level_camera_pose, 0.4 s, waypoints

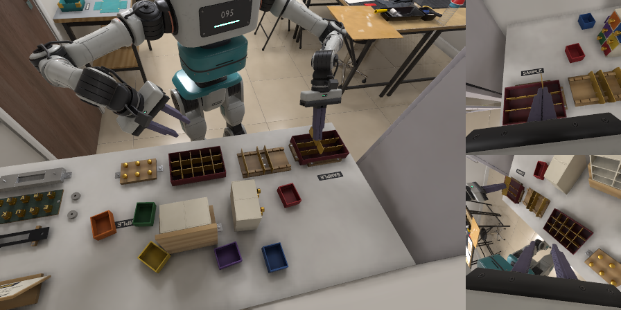R -136 521 448, 46 82 34, -66 57 -49, 44. L 340 639 520, 11 84 -53, -98 0 -20, 1. Base. Camera 744, 4 83 56, 100 -5 0
R466630362546582534434557451044 L585660380511584447402500480001 B500500500

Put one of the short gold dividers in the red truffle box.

L606663386511584447402500480000
